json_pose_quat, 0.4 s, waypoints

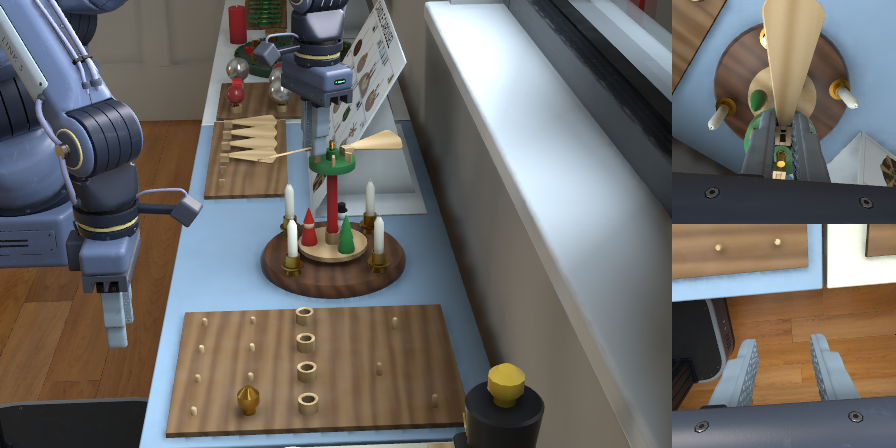R 251 -528 135, 0 0 -100, -1 -100 0, 40. L 483 -168 201, -4 -3 -100, -52 85 0, 12. Base. Camera 442 -1518 743, 5 90 -44, 100 -6 -1
{"right": {"position": [0.251, -0.528, 0.135], "rotation": [0.000, -1.000, 0.003, 0.002], "gripper": 0.040}, "left": {"position": [0.483, -0.168, 0.201], "rotation": [0.025, 0.272, -0.962, 0.007], "gripper": 0.012}, "base": [0.000, 0.000, 0.000]}

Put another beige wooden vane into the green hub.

{"left": {"position": [0.482, -0.169, 0.188], "rotation": [0.025, 0.268, -0.963, 0.006], "gripper": 0.009}}
